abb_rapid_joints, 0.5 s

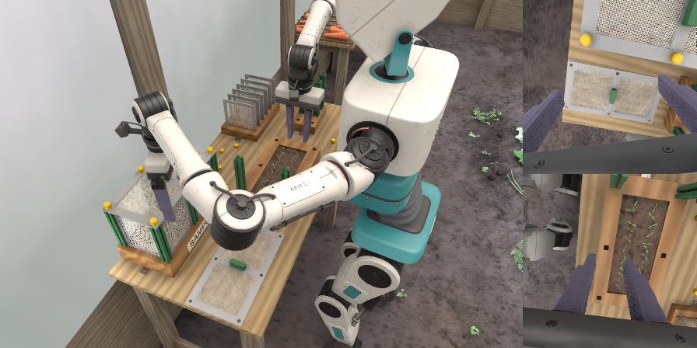R joints 116 14 -99 117 -68 76 3, 304 0 258, 0 1 -100, 100 9 0, 38. L joints 109 67 -93 94 -81 104 -127, 450 400 307, 0 0 -100, 42 -91 0, 128. Torso joints 382. Base. Camera -82 867 1025, 37 -61 -70, -87 -48 -4
T_ROB_R: MoveAbsJ [116.0,13.7,-99.2,116.6,-68.5,76.4,3.0], vmax, fine, tool0;
T_ROB_R: g_MoveTo 37.7;
T_ROB_L: MoveAbsJ [109.0,66.8,-93.1,93.7,-81.4,103.8,-127.5], vmax, fine, tool0;
T_ROB_L: g_MoveTo 128.0;
Set_torso [382.3];
Set_base [0.0,0.0,0.0];

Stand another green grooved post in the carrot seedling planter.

T_ROB_R: MoveAbsJ [116.8,43.2,-104.5,126.4,-71.7,82.2,-15.7], vmax, fine, tool0;
T_ROB_L: MoveAbsJ [109.0,66.8,-93.1,93.7,-81.4,103.8,-127.4], vmax, fine, tool0;
Set_base [-0.1,0.0,0.0];
